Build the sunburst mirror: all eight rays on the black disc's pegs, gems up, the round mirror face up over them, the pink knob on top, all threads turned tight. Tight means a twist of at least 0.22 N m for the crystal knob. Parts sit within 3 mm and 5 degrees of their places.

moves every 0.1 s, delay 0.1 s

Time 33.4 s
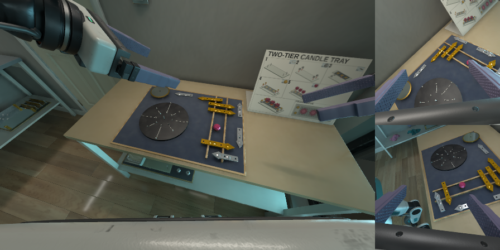C552 R574554308424562520550536579128e636558236 L484544334554560559561521424128e389549285 E499552

hold
B501500504
B503500516
B507500532
R499500501 B510500546
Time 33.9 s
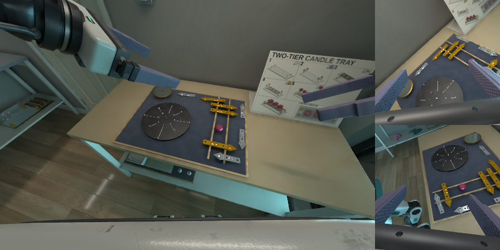C552 R574554308424561520550536579128e636559237 L484544334554560559561521424128e388549285 E499552

L498500501 B512501556
R499500501 B513501564
B514501568
B514501568
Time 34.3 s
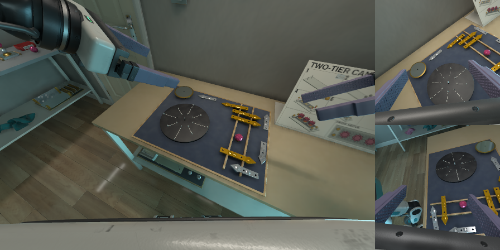C552 R573554309424562520550536579128e636558232 L483544334554560559561521424128e390549287 E499552

B513501563
B512500556
B510500545
B506500531
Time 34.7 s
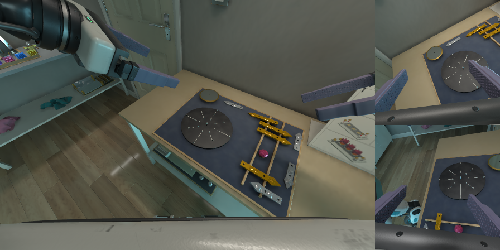C552 R573554308424562519550536579128e636558237 L483544334554560559561521424128e388549284 E499552

R501500499 L501500499 B503500515
L502500499
R501500499
hold
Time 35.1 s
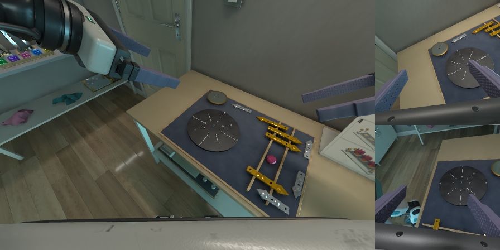C552 R574554308424562520550536579128e636558237 L484544334554560559561521423128e389549285 E499552

hold
hold
hold
E490499
E469497
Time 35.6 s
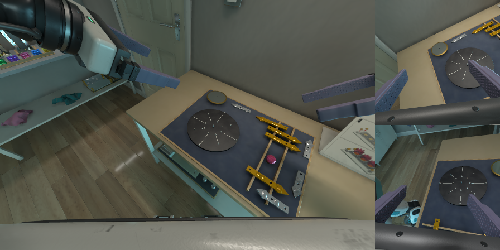C552 R573554308424562520550536579128e636559237 L484544334554560559561521424128e389549284 E499552

E446495
E439495
E453496
hold
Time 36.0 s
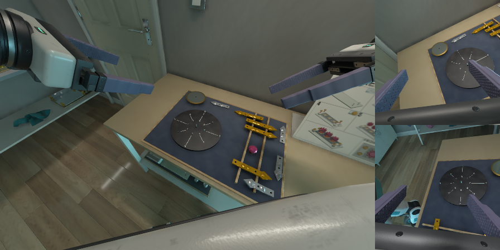C551 R556554322421562503532536587128e632559265 L463544328540560569576521438128e381549260 E487551

hold
hold
hold
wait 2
L500512500
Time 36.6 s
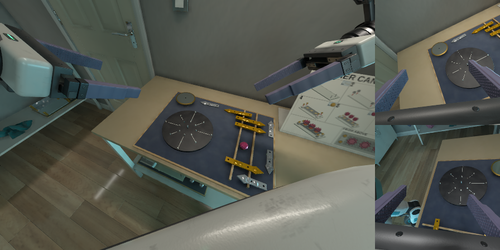C550 R551554325421562499527536589128e630559272 L458544326536560571579521443128e379549252 E484550

L497525499499499500500
L487538494495497501500
R500502500 L477546489490494501500
R500511500 L465545485486490502500
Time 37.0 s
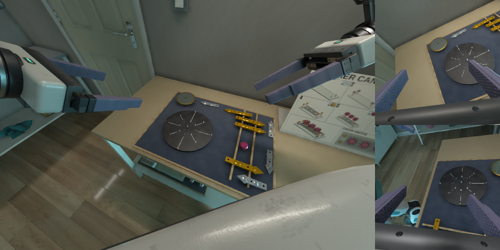C550 R551554325421562499527536589128e630559272 L455554324534563570580519444128e377554247 E484550

R500524500 L456540481483486503500
R503539503501500498500 L452535479481484504500
R506550506501500495492 L449531478481483505500
R511554512502500492500 L447529477482482506500
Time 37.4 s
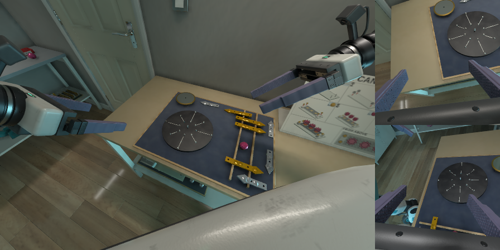C550 R552565325422562499527535590128e628567270 L437572317519579558590510457128e373554236 E484550

R516554518503501488460 L448527477483481507500
R521552523504501485500 L454523479485483507500
R525550526505501482460 L461519482488485507500
R528547529506501480460 L471513487492489506500
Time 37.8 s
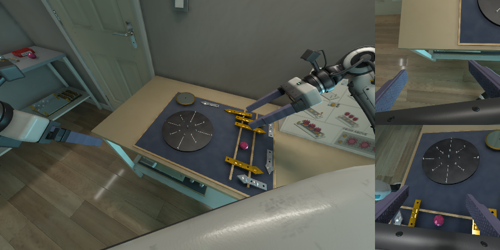C550 R558589333433574502533527591108e627570267 L415584307498592538597511480128e370552230 E484550

R528544530506501480460 L481508492495493504500
R526537528505501481460 L491504496
R523530524505501484460 L498501499499499501500
R516521518504501488462
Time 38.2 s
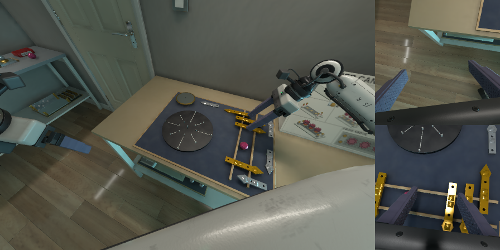C550 R569607344454589508538511592083e629564272 L406588302488595529598515491128e370552228 E484550

R510514512503501492500
R505506506
hold
hold
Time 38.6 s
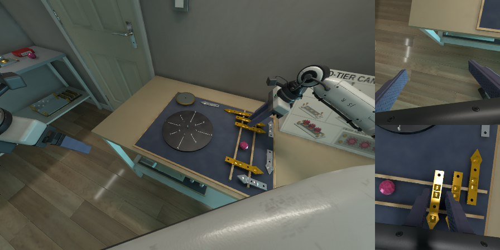C550 R575615351469594513540500592034e628563275 L405588302487595529598516491128e370552229 E484550

hold
R500500500500500499500
hold
hold
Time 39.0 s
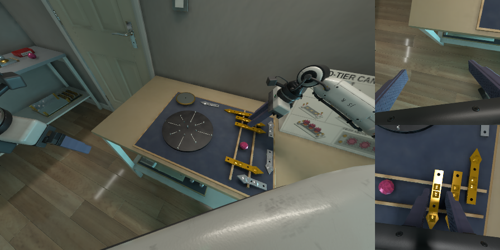C550 R576615351470595513540500592034e628563275 L405588302487595529598516491128e370552229 E484550

R498507499
R497514499
R498516499
R499514500
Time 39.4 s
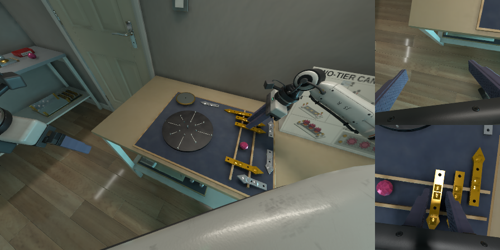C550 R575619350470595513540500592034e627565275 L406588302487595529598516491128e370552229 E484550

R499511500
R500508500
R501504500
hold
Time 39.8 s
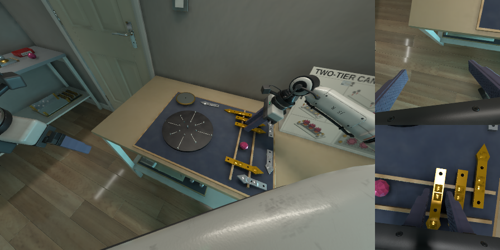C550 R575623350470595513540500592034e627566274 L406588302487595529598516491128e370552229 E484550

R500500500
R500500500500501500475
hold
hold
hold
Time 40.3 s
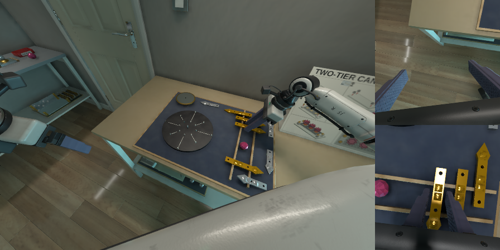C550 R575624350470595513541500591034e627566274 L405588302487595529598516491128e370552229 E484550

hold
hold
R499498500
R498490500
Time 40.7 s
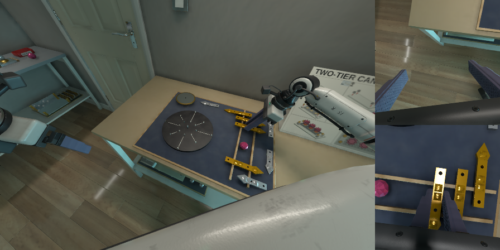C550 R575624350470595513541500591021e627566274 L405588302487595529598516491128e370552229 E484550

R494482499500499500500
R479479496
R463480493e489510514
R454486492500499500500
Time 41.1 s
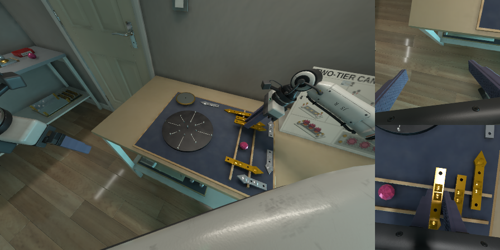C550 R570617350470595513540500592021e626565276 L405588302487595529598516491128e370552229 E484550

R450492492500498501500
R449496492500498501500
R449498491
R449500491500499501500
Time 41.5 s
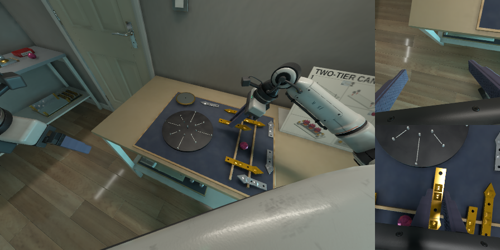C550 R549613346470595513538500592021e617573285 L405588302487595529598516491128e370552229 E484550

R451502491500498501500
R458504493e470516516
R467506494500499500500e475514511
R480509496
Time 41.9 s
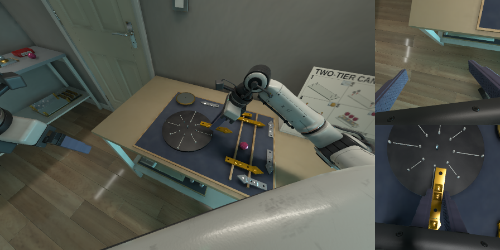C550 R530613343469594512537500593021e604580294 L405588302487595529598516491128e370552229 E484550

R491511498
R497507499 L500500500
hold
hold
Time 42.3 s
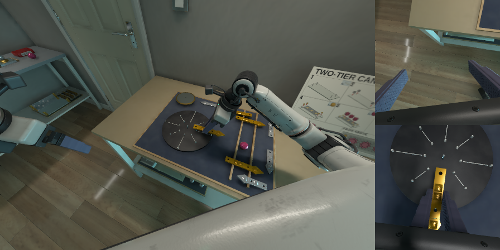C550 R522617341469594512536500593021e600583295 L405588302487595529598516491128e370552229 E484550

R501505501
R502511502
R502512502
R501510501
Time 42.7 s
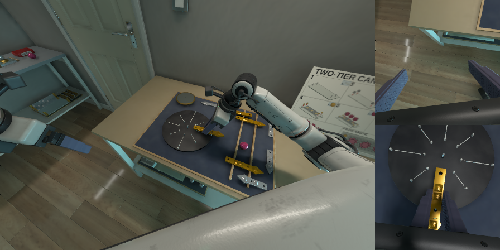C550 R522619342469594512536500593021e600583294 L405588302487595529598516491128e370552229 E484550

R500508500
R500506500
R500504500
R500503500
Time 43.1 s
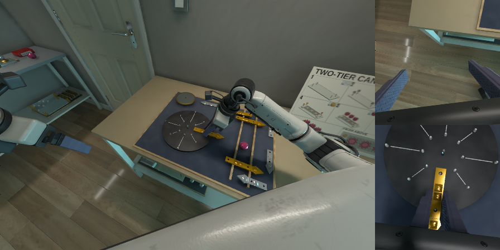C550 R522623342469594512536500593021e601584293 L405588302487595529598516491128e370552229 E484550

hold
hold
R500500500500500501514
hold
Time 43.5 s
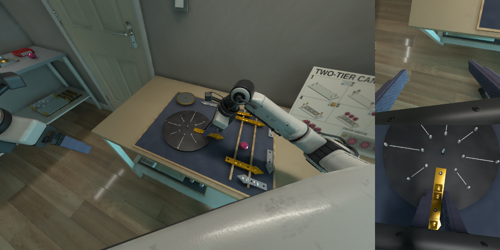C550 R522624342469594512536500593021e601585292 L405588302487595529598516491128e370552229 E484550

R500501500
hold
hold
hold
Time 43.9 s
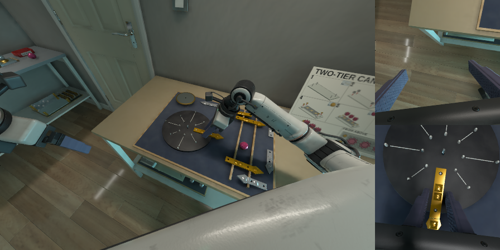C550 R522624342469594512536500593035e601585292 L405588302487595529598516491128e370552229 E484550

R500499500
R502491501500500499500
R505481505502500498500
R517477516505502494500
R531478527508503490503
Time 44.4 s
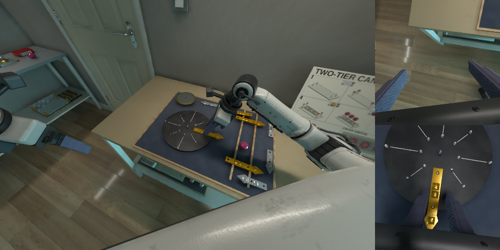C550 R524619344471595514536497593035e601583294 L405588302487595529598516491128e370552229 E484550

R539484534508503491500
R542491536505503493504e511488500
R542496536502503497500
R541498535500502500500
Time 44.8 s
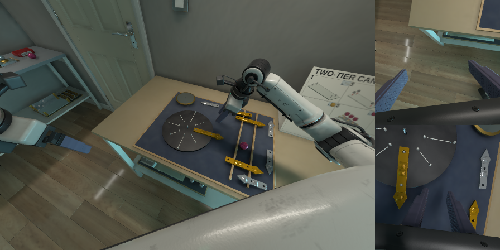C550 R542613358484596524540484590039e605576296 L405588302487595529598516491128e370552229 E484550

R540499534498501503500
R537501533495501506500
R532503528494500507500
R525505522494500507500
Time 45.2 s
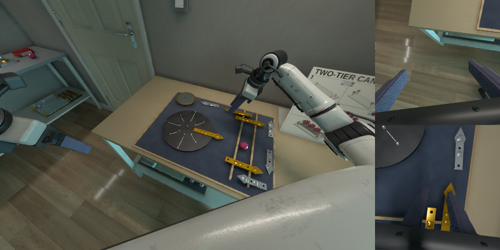C550 R559613373478596519542492590039e608571297 L405589302487595529598516491128e370552228 E484550

R516508514496500505500
R508509507498500502500
R504506503
R501502501500500500500
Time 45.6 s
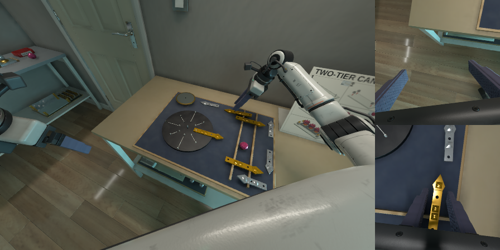C550 R565616379471595513542500591039e606570300 L405589302487595529598516491128e370552228 E484550

hold
hold
R500507500
R500514500501501500500
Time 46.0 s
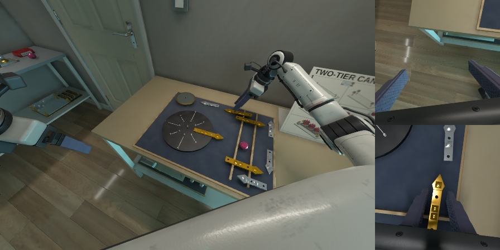C550 R565616379471595513542500591039e606570300 L405589302487595529598516491128e370552228 E484550

R500516500
R500515500
R500512500
R500508500
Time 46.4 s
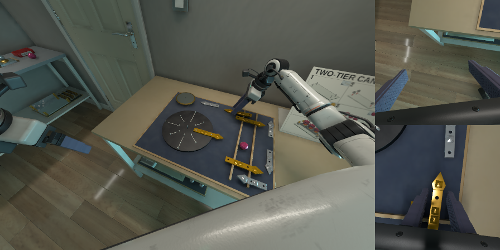C550 R565623379471595514542500591039e606572298 L405589302487595529598516491128e370552229 E484550

R500504500
hold
hold
R500500500500500500470
hold
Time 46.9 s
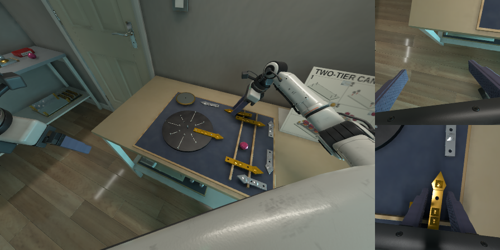C550 R565625379471595514542500591039e606573298 L405589302487595529598516491128e370552228 E484550

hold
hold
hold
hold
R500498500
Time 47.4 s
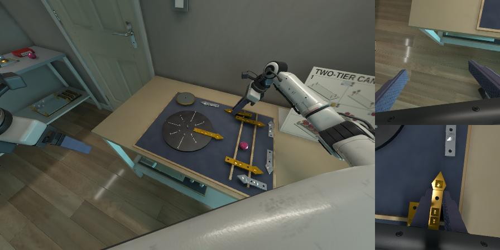C550 R565625379471595514542500591021e606573298 L405589302487595529598516491128e370552228 E484550

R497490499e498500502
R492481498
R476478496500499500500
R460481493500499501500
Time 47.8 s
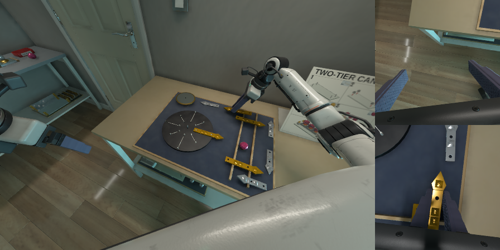C550 R562619378471595514542499591022e605572299 L405589302487595529598516491128e370552229 E484550

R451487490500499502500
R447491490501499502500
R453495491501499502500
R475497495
